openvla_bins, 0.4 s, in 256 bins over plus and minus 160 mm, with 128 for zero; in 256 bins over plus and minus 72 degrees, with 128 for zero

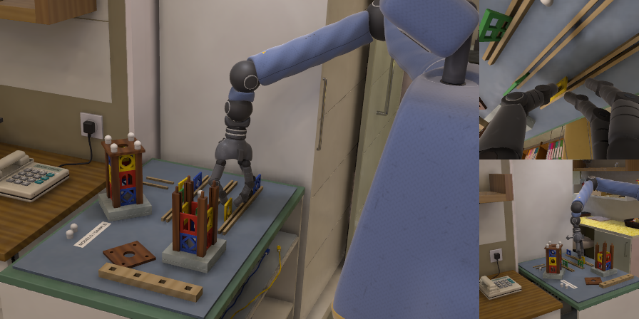R -31 111 1930, -11 97 20, 90 1 43, 30, tips 0 -14 176, 15 57 178, -15 21 178. Base. Camera 930, 4 -92 -39

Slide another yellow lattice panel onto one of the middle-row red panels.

128 128 128 128 128 128 37 128 130 128 128 128 128 128 118 126 128 128 128
